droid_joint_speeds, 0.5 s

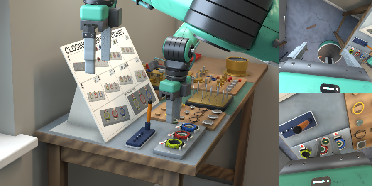R joints 102 41 -112 117 -89 73 -82, 499 -162 59, 1 -1 -100, -39 -92 0, 29. L joints 117 37 -101 86 -70 97 -132, 629 217 309, 0 0 -100, 0 -100 0, 110. Torso joints 581. Base. Camera 373 1141 545, 17 -94 -30, -98 -19 4

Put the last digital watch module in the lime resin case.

[-0.07, -0.45, 0.09, -0.10, 0.02, -0.01, 0.35, 0.76, 0.00, 0.00, 0.00, 0.00, 0.00, 0.00, 0.00, 0.00, -0.001, 0.000, 0.000, 0.000]
